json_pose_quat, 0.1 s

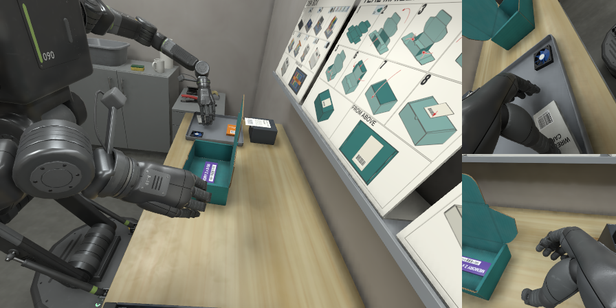R 418 -259 993, 7 61 -79, 99 -10 0, 65, tips 15 7 124, 21 87 125, 4 87 125, -13 87 122, -27 89 109. L 404 397 852, 11 3 -99, -23 97 1, 96, tips 15 10 124, 21 -99 126, 4 -104 125, -12 -105 121, -27 -101 104. Base. Camera 478 -584 1303, 7 83 -55, 99 0 13
{"right": {"position": [0.418, -0.259, 0.993], "rotation": [0.217, -0.702, -0.634, -0.242], "gripper": 0.065, "thumb": [0.015, 0.007, 0.124], "index": [0.021, 0.087, 0.125], "middle": [0.004, 0.087, 0.125], "ring": [-0.013, 0.087, 0.122], "little": [-0.027, 0.089, 0.109]}, "left": {"position": [0.404, 0.397, 0.852], "rotation": [0.056, -0.113, 0.992, 0.010], "gripper": 0.096, "thumb": [0.015, 0.010, 0.124], "index": [0.021, -0.099, 0.126], "middle": [0.004, -0.104, 0.125], "ring": [-0.012, -0.105, 0.121], "little": [-0.027, -0.101, 0.104]}, "base": [0.000, 0.000, 0.000]}

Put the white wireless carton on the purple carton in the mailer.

{"right": {"position": [0.418, -0.259, 0.992], "middle": [0.004, 0.086, 0.125], "ring": [-0.013, 0.087, 0.121]}, "left": {"position": [0.400, 0.398, 0.852], "rotation": [0.066, -0.115, 0.991, 0.011], "index": [0.021, -0.103, 0.125], "ring": [-0.012, -0.104, 0.121], "little": [-0.028, -0.102, 0.103]}}
